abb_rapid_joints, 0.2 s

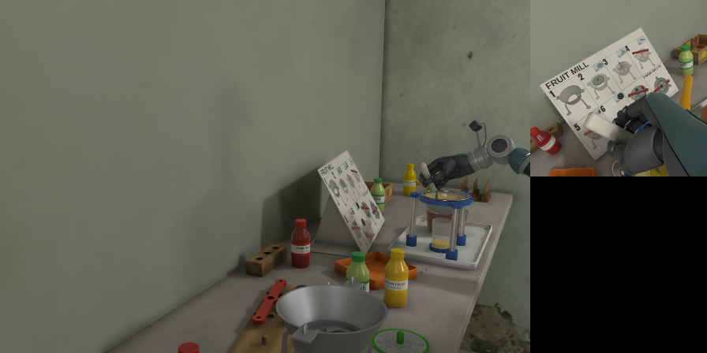R joints 41 24 -25 86 66 -58 39, 657 -18 218, -4 83 -56, 100 4 -2, 0, tips 17 39 122, 23 55 124, 4 53 122, -8 31 86, -21 40 96. Torso joints 733. Base. Camera -640 843 540, 94 -27 -20, -28 -96 -1
MoveAbsJ [41.0,23.5,-24.6,85.6,65.9,-58.4,39.0], vmax, fine, tool0;
g_MoveTo 0.2;
Set_thumb [16.9,39.2,121.9];
Set_index [23.2,55.4,123.8];
Set_middle [3.7,53.3,122.2];
Set_ring [-8.5,30.6,85.6];
Set_little [-21.3,40.1,95.6];
Set_torso [732.8];
Set_base [0.0,0.0,0.0];

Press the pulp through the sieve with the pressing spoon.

MoveAbsJ [41.0,23.4,-24.3,85.6,66.5,-58.6,39.4], vmax, fine, tool0;
g_MoveTo 0.0;
Set_thumb [18.9,61.2,111.1];
Set_index [20.7,43.7,119.0];
Set_middle [4.6,48.0,119.6];
Set_ring [-9.4,35.5,93.3];
Set_little [-20.2,40.5,94.9];
